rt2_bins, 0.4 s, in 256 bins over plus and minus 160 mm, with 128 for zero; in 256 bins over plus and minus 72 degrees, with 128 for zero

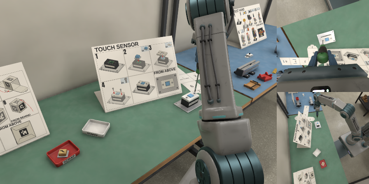R 352 -515 234, 3 -1 -100, 40 91 0, 31. Base. Camera 29 373 636, 50 -67 -54, -79 -61 2

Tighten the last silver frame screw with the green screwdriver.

0 128 129 129 127 127 215 196 128 128 128
